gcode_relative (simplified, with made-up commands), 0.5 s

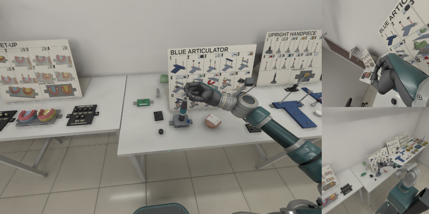R 471 -133 194, -21 98 6, 98 21 0, 0, tips 18 39 106, 20 51 108, 6 45 64, -10 42 57, -21 41 52. Base. Head -6 49. Camera 130 -12 521, 65 -6 -75, -10 -100 0

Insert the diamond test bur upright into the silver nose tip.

G91 G1 X0.9 Y-0.1 Z-3.2
